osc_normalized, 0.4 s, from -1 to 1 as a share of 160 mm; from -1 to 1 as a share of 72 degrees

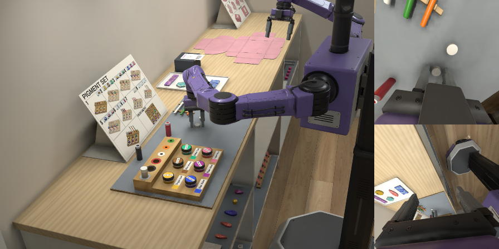R 401 -393 236, 2 39 -92, -100 6 0, 94. L 545 172 25, 0 0 -100, -88 -48 0, 34. Base. Camera -207 1497 885, 45 -75 -49, -87 -49 -6

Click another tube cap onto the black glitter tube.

[0.000, 0.000, 0.000, 0.000, 0.000, 0.000, -1.00, 0.000, 0.000, 0.000, 0.000, 0.000, 0.000, 0.41, 0.000, 0.000, 0.000]
